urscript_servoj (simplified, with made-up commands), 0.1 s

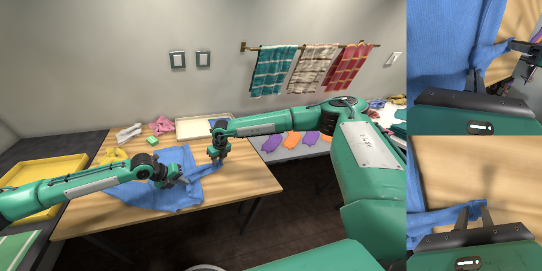R joints 98 38 -115 103 -88 69 44, 574 -185 795, 0 1 -100, 31 -95 0, 29. L joints 70 38 -87 117 78 -48 79, 483 -10 811, 5 -65 -76, 5 -76 65, 3. Torso joints 538. Base. Head -12 38. Camera 138 -17 1341, 77 -16 -62, -21 -98 0
right: servoj([1.7159, 0.6693, -2.0128, 1.7919, -1.5360, 1.1960, 0.7729])
right: rq_move(188)
left: servoj([1.2187, 0.6695, -1.5198, 2.0389, 1.3576, -0.8452, 1.3864])
left: rq_move(248)
set_torso([0.538])
set_base([0.000, 0.000, 0.0000])
set_head([-0.2076, 0.6700])

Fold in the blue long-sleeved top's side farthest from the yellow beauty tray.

right: servoj([1.7239, 0.6544, -2.0362, 1.7889, -1.5327, 1.1840, 0.7808])
right: rq_move(201)
left: servoj([1.2186, 0.6691, -1.5191, 2.0374, 1.3600, -0.8444, 1.3845])
left: rq_move(253)
set_base([0.000, 0.000, 0.0002])
